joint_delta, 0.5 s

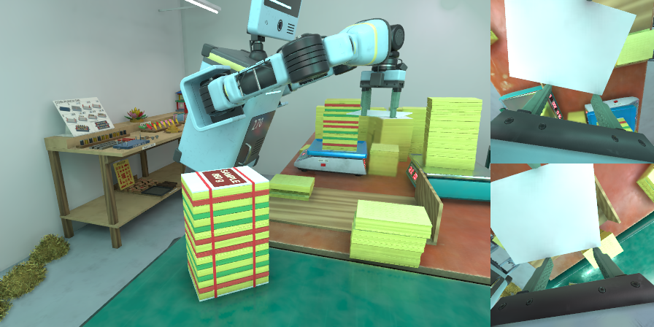R joints 130 23 -90 82 -75 103 -7, 523 -117 352, -2 -5 -100, 92 -38 0, 76. L joints 133 11 -93 75 -72 98 -49, 525 33 352, 2 4 -100, -92 38 0, 75. Torso joints 445. Base. Camera 535 -1127 464, -39 88 -27, 91 40 -2

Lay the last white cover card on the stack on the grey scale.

R570480486482565513534501 L548504514484542535463501
